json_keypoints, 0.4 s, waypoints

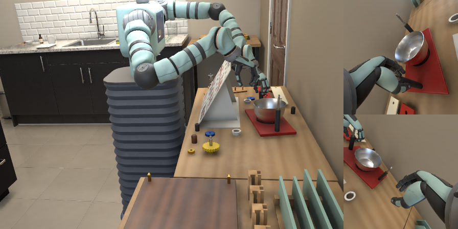R 447 -370 251, 1 0 -100, 98 19 1, 26, tips 13 20 104, 20 58 106, 5 58 106. L 540 -39 109, 6 3 -100, -70 72 -2, 27, tips 12 -20 104, 20 -58 105, 5 -60 105. Base. Camera 353 -1566 605, -15 92 -36, 99 13 -7
{"right": {"points": [446.7, -370.3, 370.8, 425.1, -374.5, 250.6, 469.8, -365.7, 250.9], "thumb": [12.5, 20.3, 104.1], "index": [20.1, 58.4, 105.6], "middle": [5.4, 58.3, 105.5]}, "left": {"points": [532.0, -42.3, 228.6, 523.4, -22.0, 108.4, 556.0, -55.4, 109.5], "thumb": [12.3, -19.6, 104.1], "index": [19.8, -57.7, 104.8], "middle": [4.9, -60.2, 105.2]}, "base": [0.0, 0.0, 0.000]}

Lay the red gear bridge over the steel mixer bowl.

{"right": {"points": [450.0, -366.5, 370.5, 426.4, -371.2, 250.2, 476.2, -361.1, 250.8], "thumb": [12.5, 17.2, 105.1], "index": [20.1, 61.4, 105.6], "middle": [5.4, 61.3, 105.5]}, "left": {"points": [533.3, -42.5, 231.1, 520.0, -18.4, 111.2, 557.7, -56.9, 111.4], "thumb": [12.2, -14.8, 104.1], "index": [19.9, -63.7, 104.9], "middle": [5.4, -63.2, 105.2]}, "base": [0.0, 0.7, 0.000]}
